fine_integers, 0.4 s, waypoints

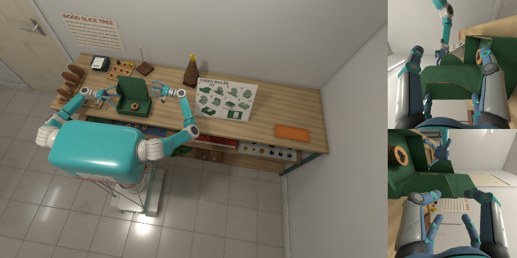R 548 -145 1000, 16 99 -3, 70 -10 71, 59, tips 0 -36 123, 37 0 123, 0 36 123, -37 0 123. L 481 126 929, -1 -100 2, -71 -1 -71, 126, tips 0 70 124, 73 0 123, 0 -72 123, -71 0 124. Base. Camera -318 -480 2176, 45 1 -90, 12 -99 5
54755,-14480,99954,-9055,-17708,-18469,5950,0,-3648,12346,3719,0,12348,0,3641,12305,-3651,0,12299,48111,12583,92897,7156,-17450,17680,12610,0,7033,12446,7280,0,12326,0,-7209,12330,-7074,0,12363,0,0,0

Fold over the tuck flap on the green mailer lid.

54816,-14494,99888,-9066,-17697,-18460,5930,0,-3626,12332,3684,0,12343,0,3652,12299,-3705,0,12286,48079,12537,91360,7220,-17530,17626,12610,0,7502,12190,7272,0,12332,0,-7303,12368,-7451,0,12222,1,-2,6
